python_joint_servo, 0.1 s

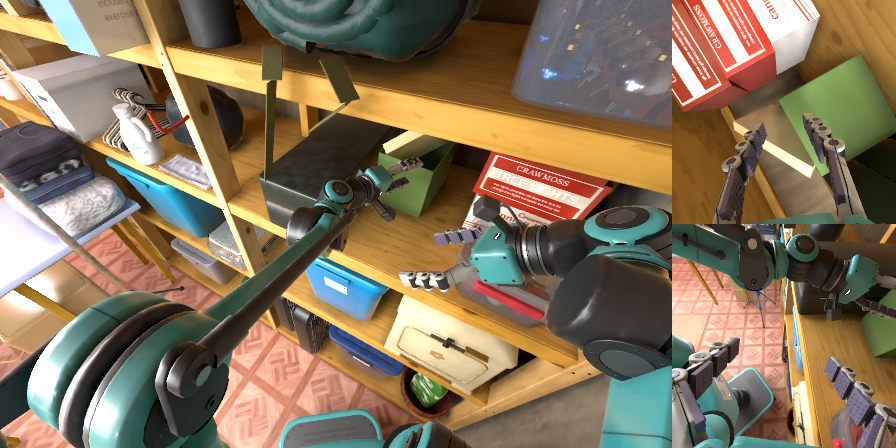R joints 45 -35 80 48 92 97, 317 -195 232, 50 55 -67, 66 -74 -11, 116. L joints -28 18 117 70 31 2, 607 -271 200, 52 -83 -18, 13 29 -95, 56. Torso joints 272. Camera 52 -11 619, 68 -8 -73, -12 -99 0
right.servo_j([0.779, -0.607, 1.401, 0.835, 1.597, 1.695])
right.gripper.move(0.116)
left.servo_j([-0.490, 0.314, 2.039, 1.218, 0.546, 0.033])
left.gripper.move(0.056)
torso.move(0.272)

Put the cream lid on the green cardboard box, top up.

left.servo_j([-0.479, 0.325, 2.015, 1.268, 0.593, -0.233])
